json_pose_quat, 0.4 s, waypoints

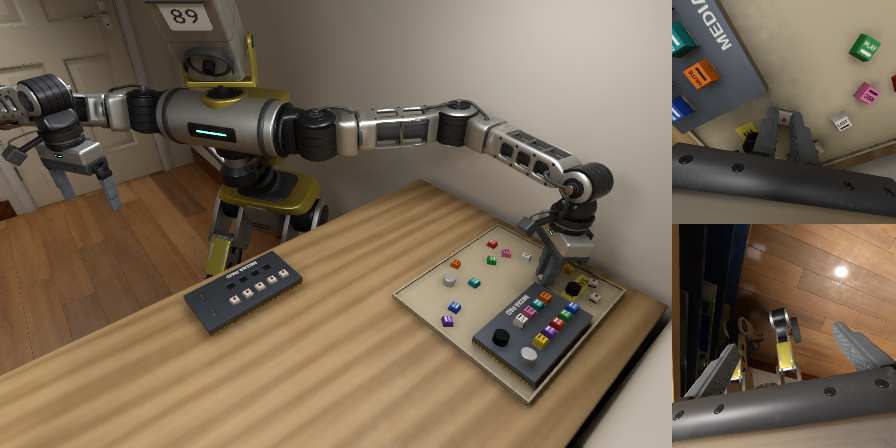R 306 -175 138, 0 0 -100, 0 -100 0, 110. L 114 722 25, 1 0 -100, -95 -31 -1, 15. Base. Camera 775 509 563, -76 -26 -59, -32 95 0
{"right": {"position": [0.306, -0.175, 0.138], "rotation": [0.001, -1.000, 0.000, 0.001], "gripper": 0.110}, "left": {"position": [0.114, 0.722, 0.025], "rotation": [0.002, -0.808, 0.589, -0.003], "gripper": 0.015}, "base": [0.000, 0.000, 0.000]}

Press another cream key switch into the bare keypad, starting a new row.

{"right": {"position": [0.306, -0.174, 0.138]}, "left": {"position": [0.115, 0.721, 0.035], "rotation": [0.001, -0.805, 0.593, 0.001], "gripper": 0.008}}
